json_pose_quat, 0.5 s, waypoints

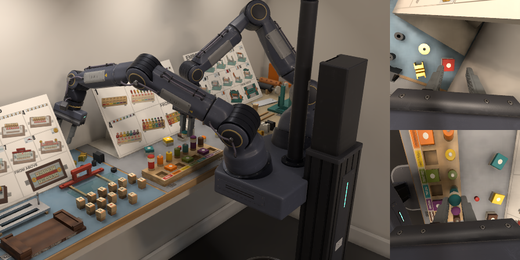R 349 128 110, 5 6 -100, 100 0 5, 24. L 679 430 85, 18 31 -94, 87 40 30, 44. Base. Camera -777 1362 840, 61 -69 -40, -75 -66 1
{"right": {"position": [0.349, 0.128, 0.110], "rotation": [0.005, -0.706, -0.707, -0.039], "gripper": 0.024}, "left": {"position": [0.679, 0.430, 0.085], "rotation": [0.006, -0.517, -0.837, -0.180], "gripper": 0.044}, "base": [0.000, 0.000, 0.000]}

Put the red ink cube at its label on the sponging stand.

{"right": {"position": [0.349, 0.127, 0.093], "rotation": [0.004, -0.702, -0.711, -0.038], "gripper": 0.000}, "left": {"position": [0.679, 0.430, 0.064], "rotation": [0.006, -0.518, -0.837, -0.177]}}
